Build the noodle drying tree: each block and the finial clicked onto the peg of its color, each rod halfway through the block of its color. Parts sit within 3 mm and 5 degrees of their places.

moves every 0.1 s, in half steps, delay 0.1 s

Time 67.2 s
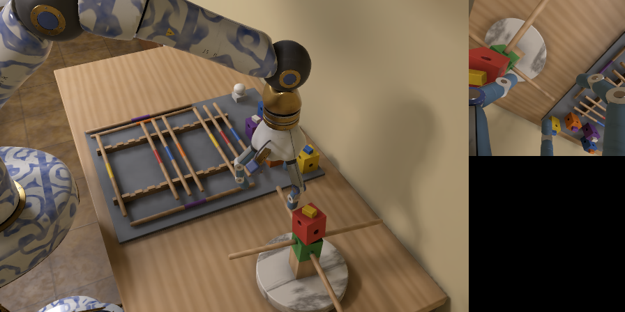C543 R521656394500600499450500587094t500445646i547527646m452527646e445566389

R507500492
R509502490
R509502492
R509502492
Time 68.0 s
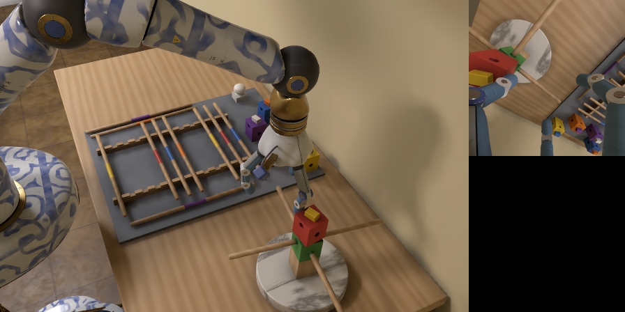C543 R524657391500600499451500587093t500445646i547527646m452527646e447568388

R497496503t500499500
R491492508
R491490510
R493490508
R496492505
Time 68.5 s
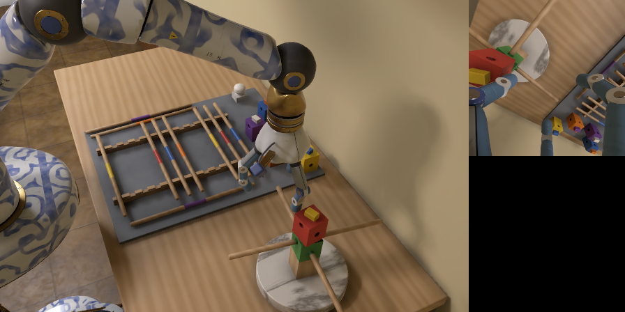C543 R522656392500600499450501587094t500445646i547527646m452527646e445567389

hold
hold
hold
R503484497502502499500
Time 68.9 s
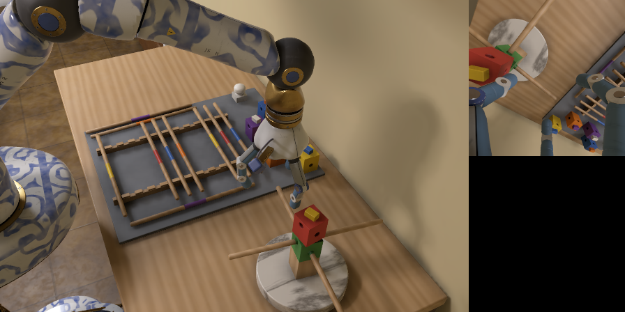C543 R522655393500600499450501587094t500445646i547527646m452527646e445566389

R509464492506508495500
R520446483511516493500
R533442474516522490500
R536456469515522492500
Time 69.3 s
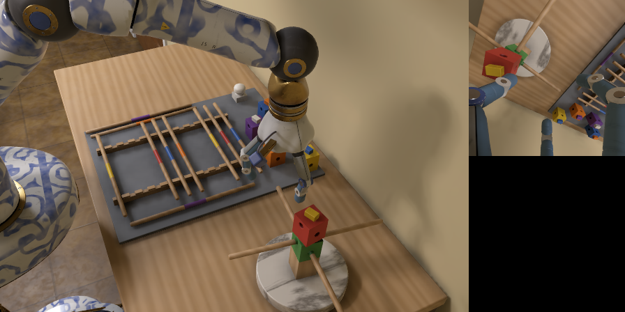C543 R525647391504600504457498590094t500445646i547527646m452527646e444565387

R533480474512516495500
R521504485507510496500
R511520493
R502514499501502498500
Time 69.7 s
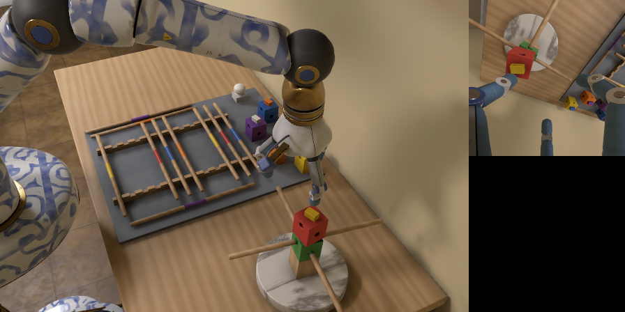C543 R531643386508599511467492594094t500445646i547527646m452527646e445567383

R500506500
hold
hold
R500512500
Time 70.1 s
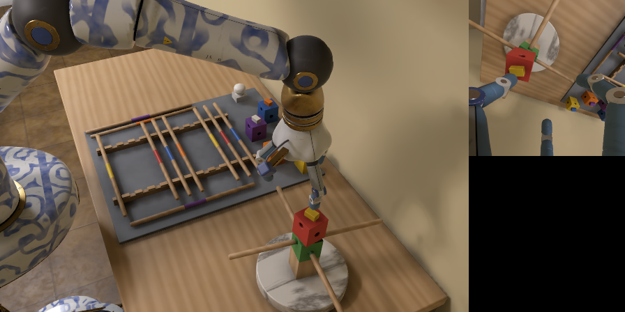C543 R531645386509599511468492594094t500445646i547527646m452527646e446567383

R501524498
R502524499
R500520500
R499518502
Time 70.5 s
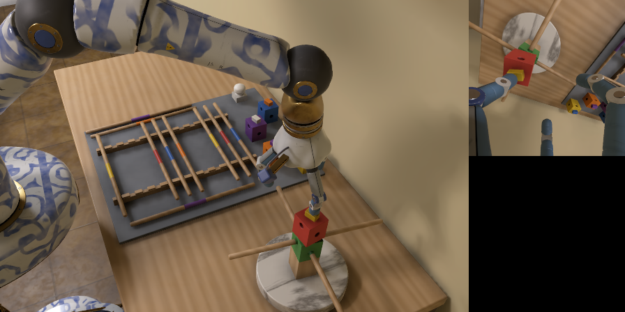C543 R531649386509599511467492594094t500445646i547527646m452527646e446568382

R499522502
Rt500500501
hold
hold
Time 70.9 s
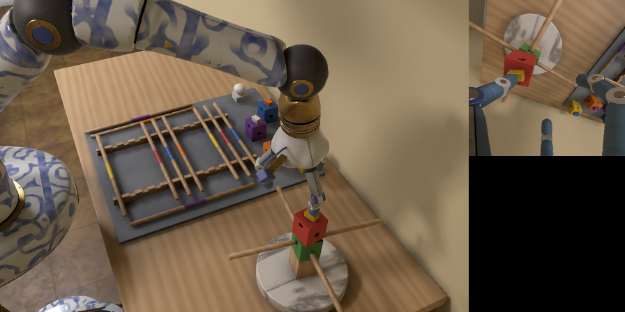C543 R531650386510599509467495594094t500445646i547527646m452527646e446568383

R502512501
R500506500
R500500500t500499501
R500492500t500499501
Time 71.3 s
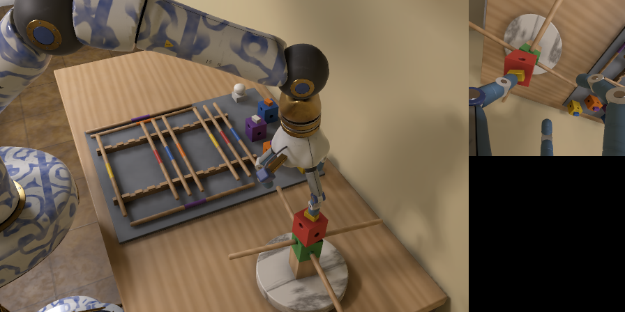C543 R531649386510599509467495594094t500445646i547527646m452527646e446568383

R500482500
R499474502
R498482501
hold
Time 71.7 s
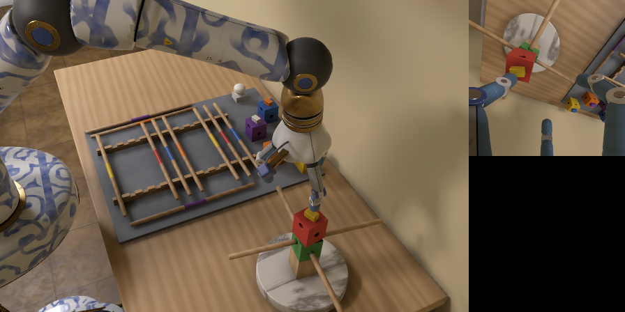C543 R531646386509599511468493594094t500444647i547527646m452527646e446568383

R500498500t500501499
hold
hold
hold
R491484508500504500500t500505500i494497500m505497500
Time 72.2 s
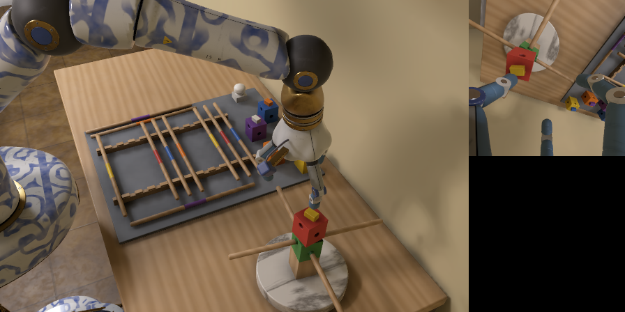C543 R531645386509599511468492594094t500445646i547527646m452527646e446567382

R477470520499510502500t500511500i490494500m510494500
R449474545501520504500t500512500i489494500m511494500
R426494567500530506500t500512500i490494500m511494500
R409514581500540506500t500511500i490494500m510494500
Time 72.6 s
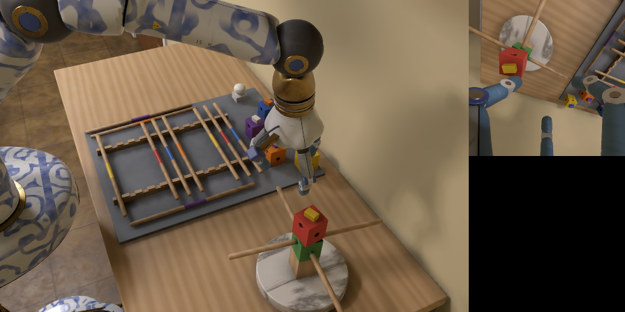C543 R526641391508599511475492596076t500454646i540523646m460523647e441562385

R404530584500546508500t500511500i490494500m510494500
R404540584499552510500t500511500i490494500m510494500
R408544583499556510500t500512500i490494500m510494500
R408548583499558510500t500511500i490494500m510494500e459480546
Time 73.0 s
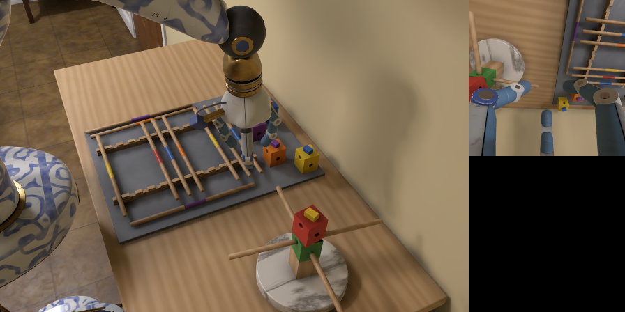C543 R509645406507599509502491600053t500466646i530517646m470517647e428553394

R409550581500558508500i493496500m507496500
R411552580498560508500t500503499i495498498m505497498
R412556578498560508500t500501500i499500500m502499500
R411560580498558508500
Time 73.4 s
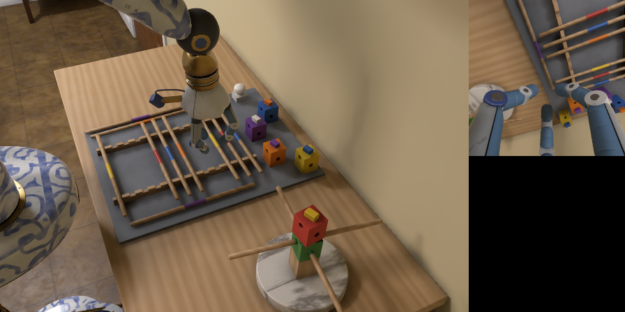C543 R488657425505600505548494588028t500478646i519511646m480511646e420549403

R412562578498556508500t500503499i496498499m504498499
R414566577498552506500t500501500i500499500m501500500
R419570574497548503500m501499500
R431570563497538503500t500503499i497498499m504498498
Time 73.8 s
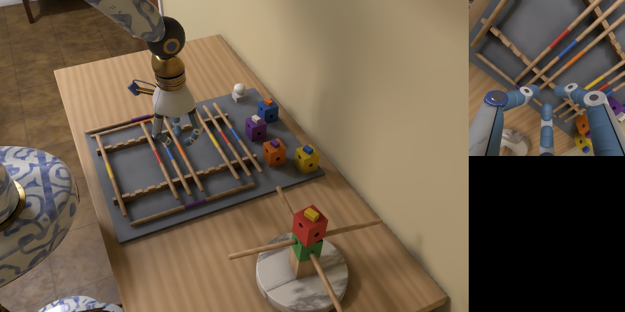C543 R472669440502600502576497565025t500479646i518511646m483510646e417551413

R443568550499530504500t500500501i501501501m499500501
R464556531499520502500t500502499i497499499m503498499
R480540517500512500500t500500501i501500501m499501501
R492520506t500501500i499499500m501499500
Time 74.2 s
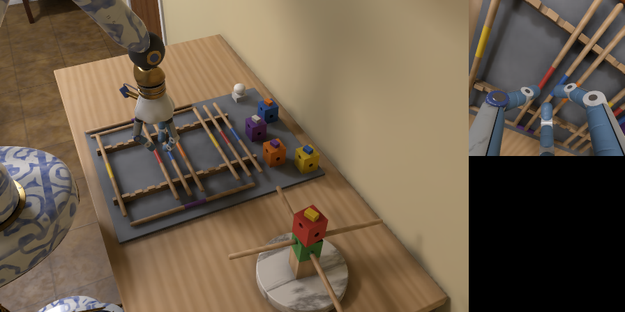C543 R457684453500600499591500542023t500480646i517510646m484509646e417556425

Rt500504499i495497498m505497498
Rt500499500i500501500m500500501
Rt500503499i497498499m504498499
Rt500498501i502501502m497502502
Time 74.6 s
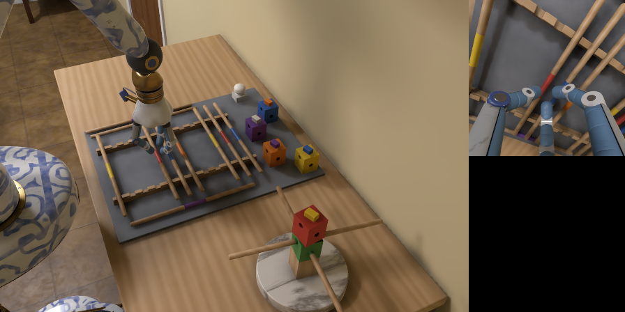C543 R456687453500600500591500540018t500482646i515509645m486508646e418557427

hold
hold
Rm498501500
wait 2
R499518502
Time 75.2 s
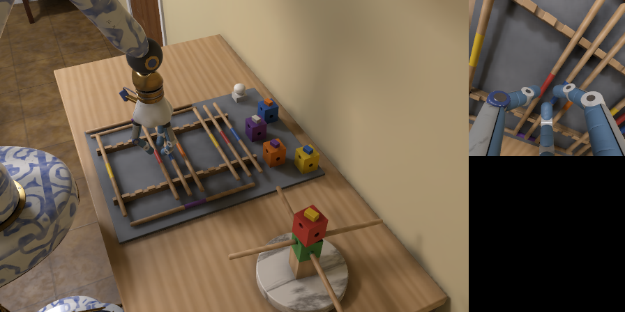C543 R456687453500600500591500541021t500481646i516509647m484509646e418557427

R499534502
R499536502
R500528500502500501500
R498516499
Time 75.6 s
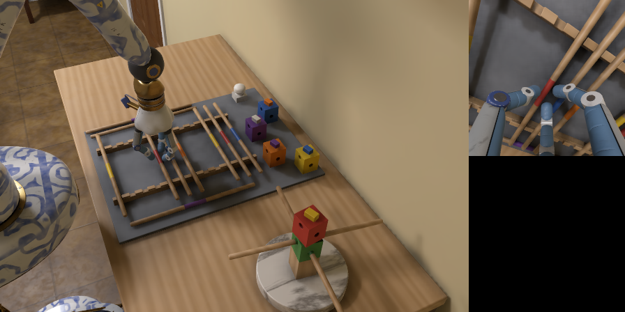C543 R456693454500600500591500541022t500481646i516509647m483509646e421560429

hold
hold
hold
Rt500503501i497498500m503499500
hold
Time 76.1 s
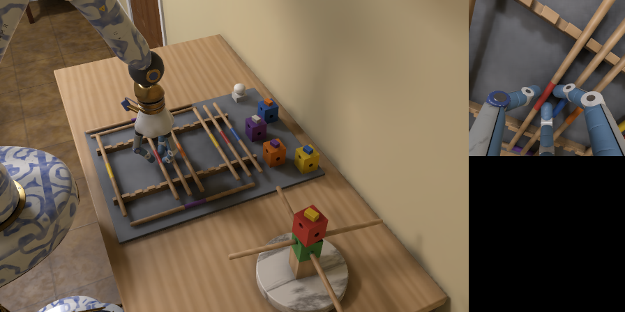C543 R456694454500600500591500541022t500481646i516509647m483509646e422562430

Rt500503501
Rt500504500i498499500m502499500
Rt500505499i497499499m501499500
Rt500506499i497498499
Rt500506498i497497498
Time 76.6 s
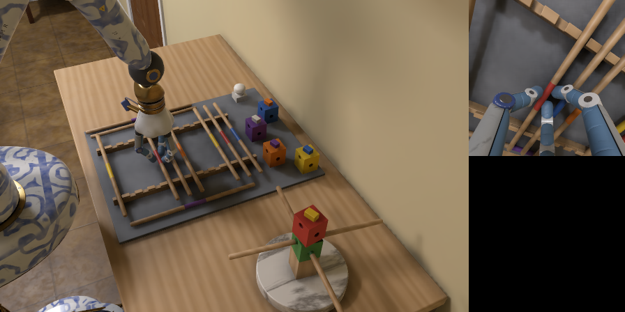C543 R456694454500600500591500541015t500485648i513509647m486509647e422562430

Rt500507498m501497500
Rt500508497i498496498m501496500
Rt500509496i499495498m502495499
Rt500509495i499494498m502494498
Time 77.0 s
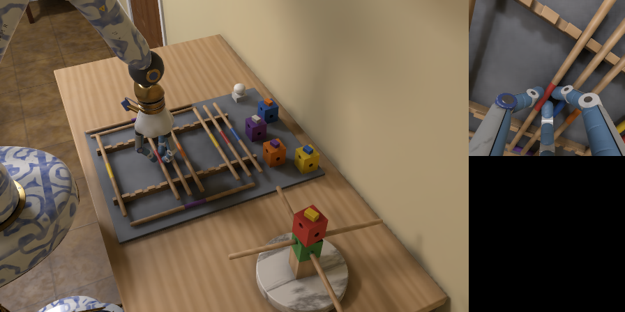C543 R456694454500600500591500541014t500487648i513509647m486509647e422562430

hold
R500498500t500501499i500499500m500499499
R500486500
R500472500
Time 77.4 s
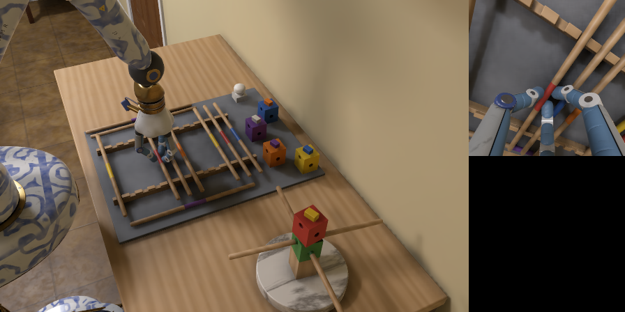C543 R456694454500600500591500541014t500486647i513509647m487509647e422561430

R502462499m500499500
R507458496
R522454488
R538450476500498500500
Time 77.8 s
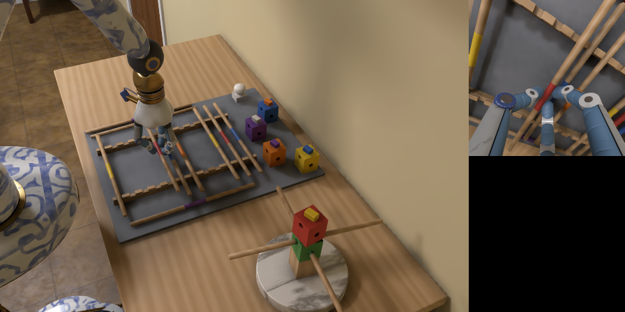C543 R457686453500600501591500540015t500486647i513509647m486509647e419558426

R561448462500496500500
R581448451498494499500
R594450445498494501500
R597456441499494502500
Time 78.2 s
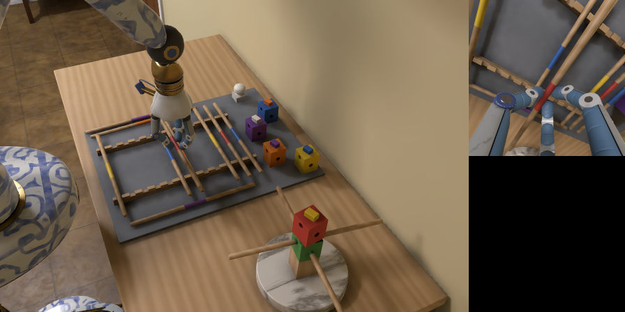C543 R471675445500600500590500543015t500486647i513509647m486509647e420554419

R600460438500492500500
R601464436499492498500e537516482
R599466436498494499500
R597468435500494500500
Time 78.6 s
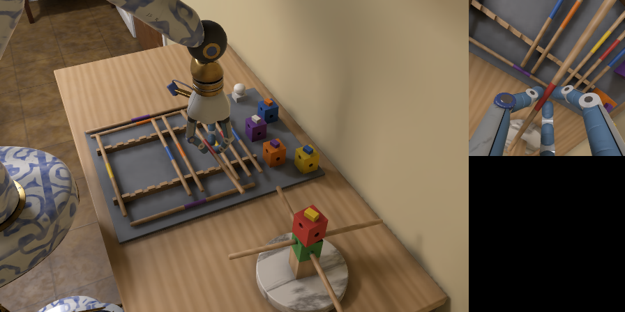C543 R492667432499600500588501548015t500486647i513509647m486509647e427557413

R584476435
R568484441499496498500
R545490455
R529496467
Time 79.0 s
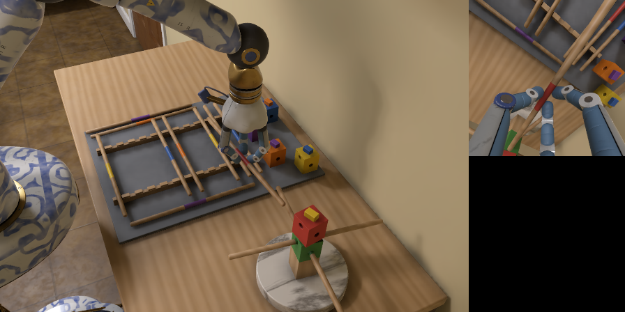C543 R508662419499600499586501551015t500486647i513509647m486509647e436562408

R511500483
R504500495
hold
hold
R507496490
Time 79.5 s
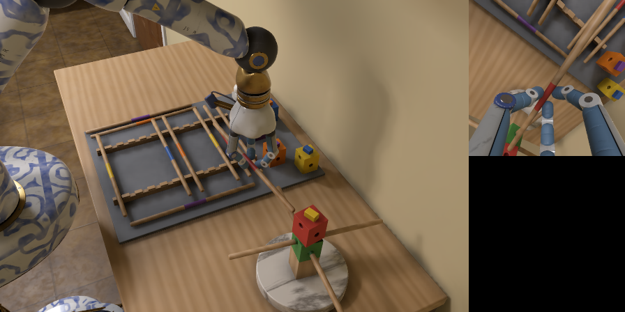C543 R511662416500600499586501551015t500486647i513509647m486509647e439563407

R515494479
R515496477
R511500483
R508502488
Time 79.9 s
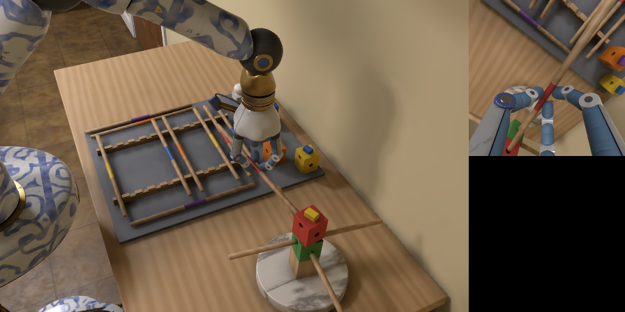C543 R513661412500600499586501551015t500486647i513509647m486509647e440564405

R507504490
R507502492
R507500492
hold
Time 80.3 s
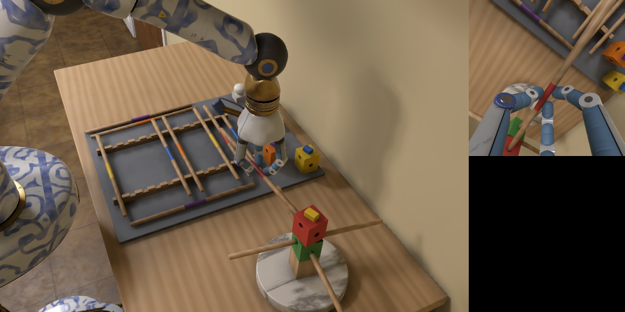C543 R515662410500600499586501551015t500486647i513509647m486509647e441565404

hold
hold
R504500493
R508500486
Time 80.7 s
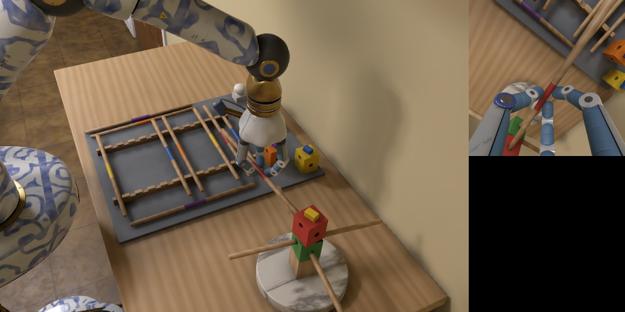C543 R515662409500600499586501551015t500486647i513509647m486509647e441565404

R513498479502500501500
R514498475
R519498466
R525500457
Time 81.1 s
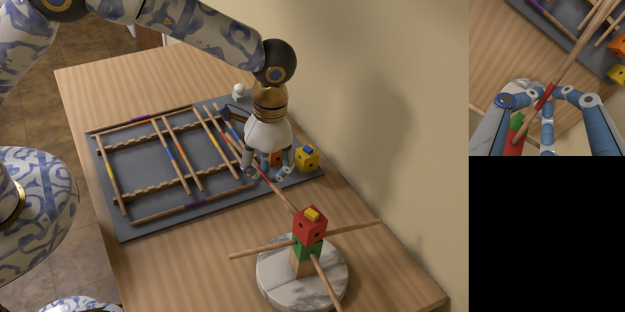C543 R518662405499600500586501551015t500486647i513509647m486509647e443566402

R529500452
R529500450
R526500456
R521500465
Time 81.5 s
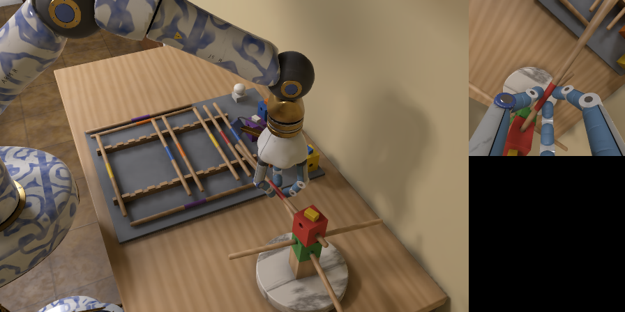C543 R524662395499600500586501551015t500486647i513509647m486509647e447570398

R512500481
hold
R500500500
hold
Rt500502499i500499500m500499500
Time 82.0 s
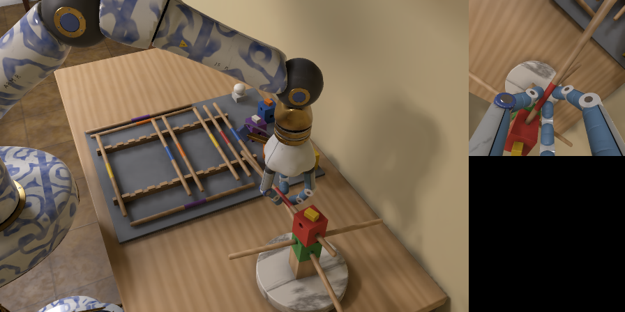C543 R526662391499600500586501551015t500486647i513509647m486509647e449572395

Rt500501500
Rt500499500i501500500m499500500
Rt500498500i501501500m499501500
R499498504t500498500i502501500m498501500
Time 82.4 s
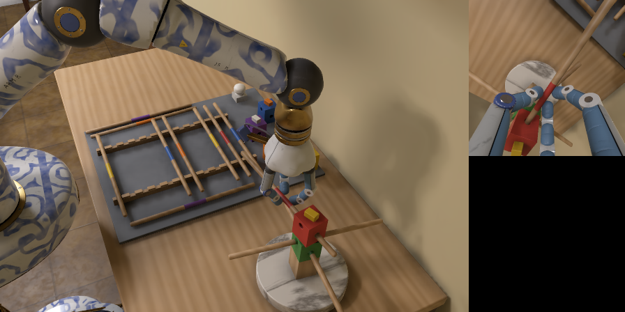C543 R526662391499600500586501551016t500485648i513509647m486510647e449572396

R488500519t500498500i503502500m497502500
R475502541t500496500i503501500
R462502564t500497499i502500500m499500500
R457500575
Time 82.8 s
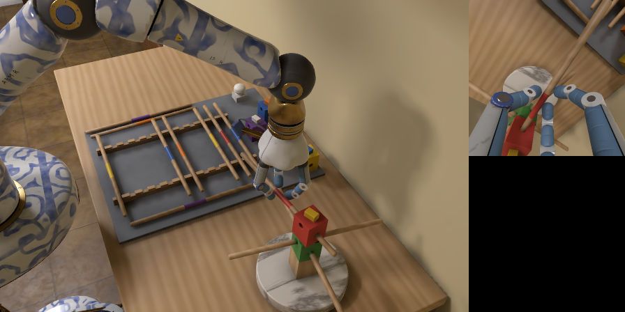C543 R523662397500600500586500551022t500482648i516511647m483511647e448570397

R462500564500498500500i500499500m500499500
R473500542
R488500519
hold
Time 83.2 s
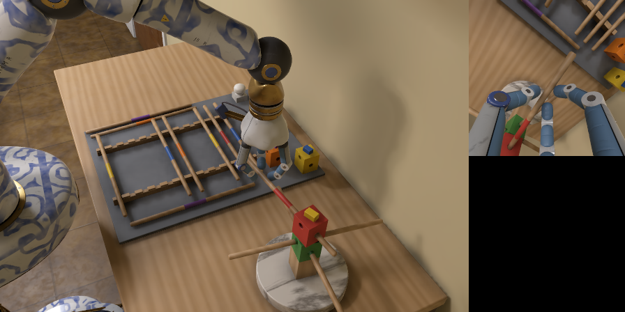C543 R516662408500600499586500552023t500481647i517510647m483510647e442565403

R499500502
Rm500499500
Rt500503501i497498500m503498500
hold
Rt500503501m503498500
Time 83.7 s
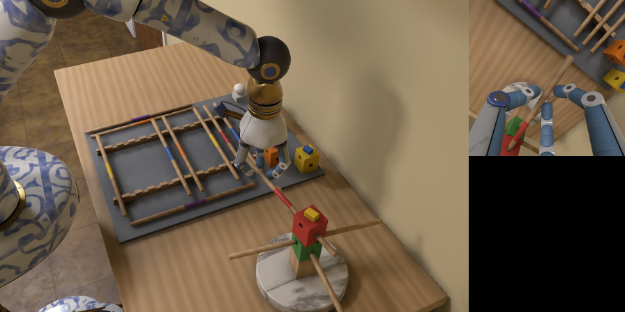C543 R515663409500600500586500552023t500481647i516510647m483510647e442565403

Rt500505499
Rt500505499
Rt500506498m501499499
Rt500507498i499498499
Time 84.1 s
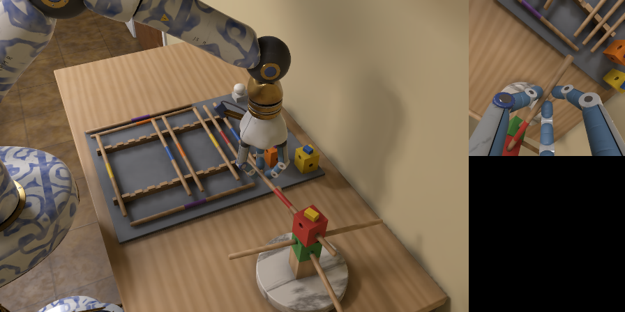C543 R515663409500600500586500552016t500485648i514509647m486509647e442565403

Rt500507498i499497499m502498499
Rt500507497i498495498m502496498
Rt500508497i498494498m502495498
Rt500508496i497493498m502494498
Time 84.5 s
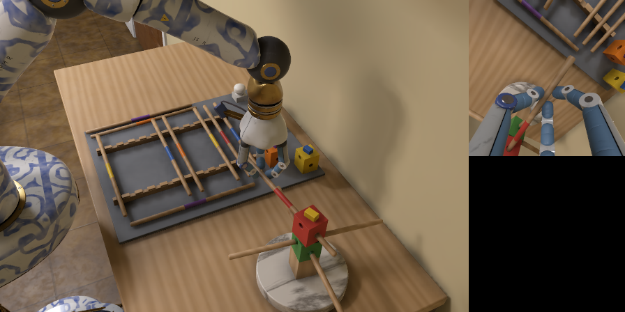C543 R515663409500600500586500552014t500487648i514509647m486509647e442565403

Ri498493498m503493497
hold
Rt500501499i500499500m500499500
R499494498
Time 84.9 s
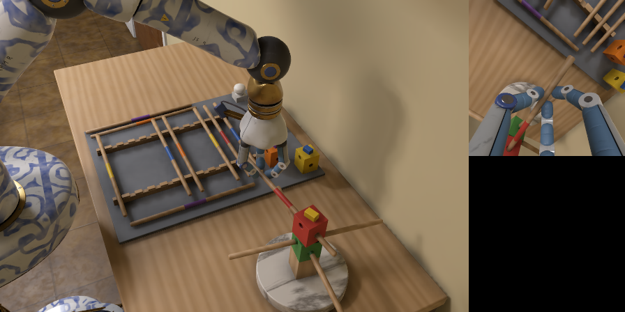C543 R515663409500600500586500552014t500487647i513509647m486508647e442565403

R499490498
R505492491
R512496481m501499500
R520500466
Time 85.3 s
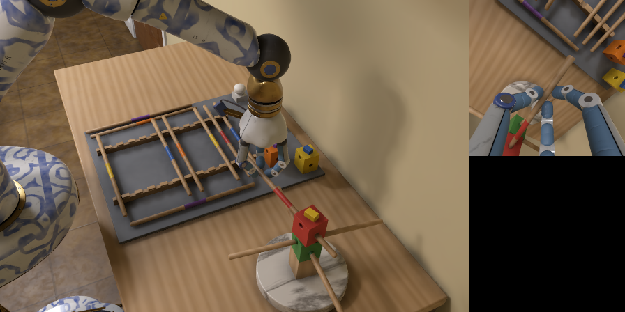C543 R516661408500600500586500552015t500486647i513509647m486509647e442565403

R526500454
R533500447498500499500
R533500447
R528500454
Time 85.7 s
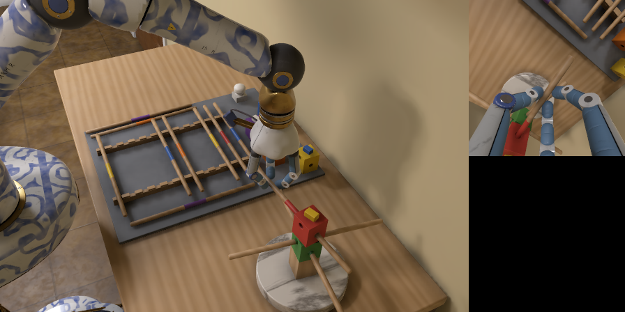C543 R521661399500600499586501552015t500486647i514509647m486509647e445568399

R522500463
R513500477
hold
hold
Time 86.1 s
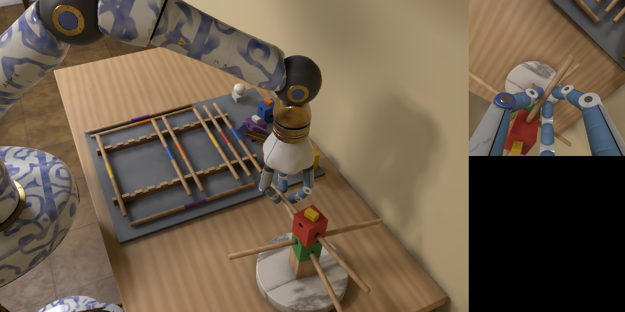C543 R526661391500600499586501551015t500486647i514509647m486509647e449571396

hold
R499500502
hold
hold
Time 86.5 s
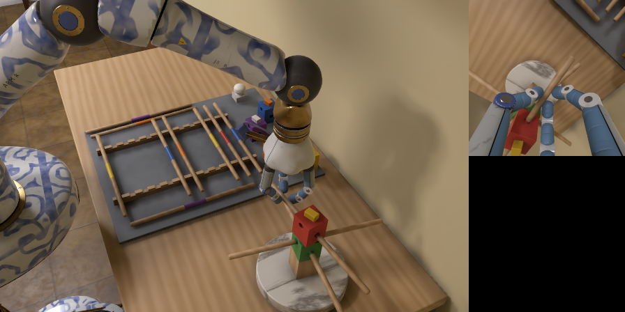C543 R526661392500600499586501551015t500486647i514509647m486509647e449571396

hold
Rt500501500i500499500m500499500
Rt500499500i499500500m499500500
Ri501501500
Rt500498500i502501500m498501500
Rt500498500i503501500m498501500
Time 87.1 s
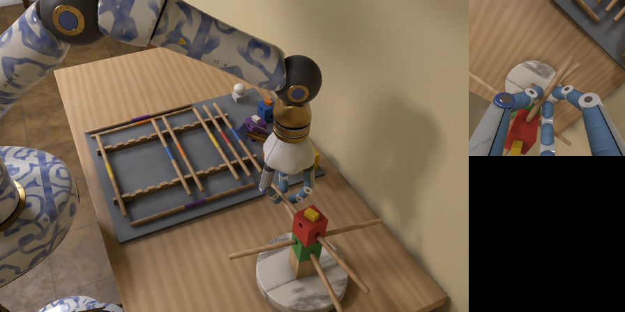C543 R526661392500600499586501551016t500485648i513509647m486509647e449571396

Rt500497500i503502500m497502500
Rt500496500i502501500m498501500
Rt500498499i501500499m499500499
Rm500499499
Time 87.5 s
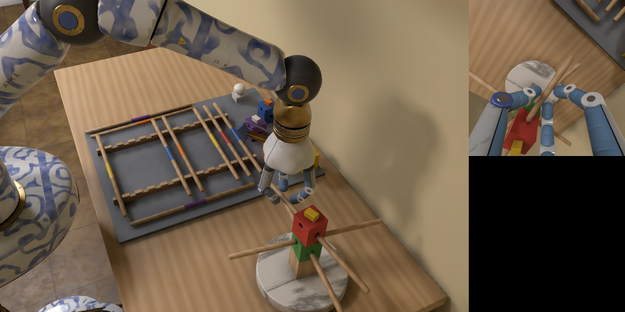C543 R526661392500600499586501551023t500481648i516511647m483511647e449571396

R498494501i500499500
R498476501
R498458508
R491454531500502500500
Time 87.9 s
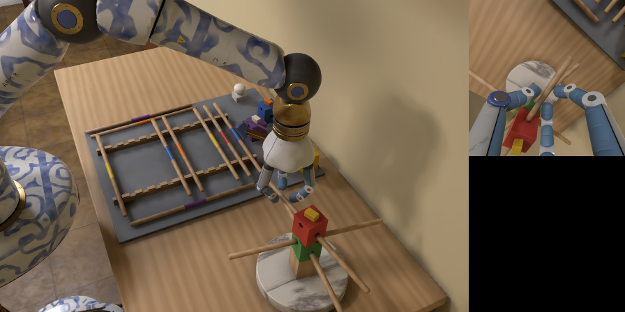C543 R525659392500600499586501551023t500481647i517510647m483510646e448570396

R478464560
R466488594500504500500
R457512615
R457530623502504501500
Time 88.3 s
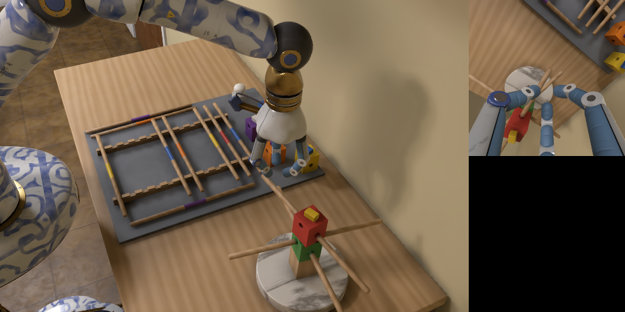C543 R521653403500600499587501550022t500481647i517510647m483510646e443566401

R457538623502506501500e482502561
R456544620502506501500
R456548620500506500500
R456550618500506500500
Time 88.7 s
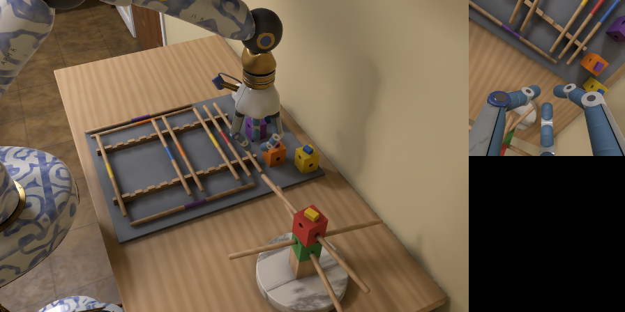C543 R512660429500600499588500547022t500481647i517510647m483510646e439566413

R459554617502506501500
R459558615502506501500
R461562609
R466564594500504500500
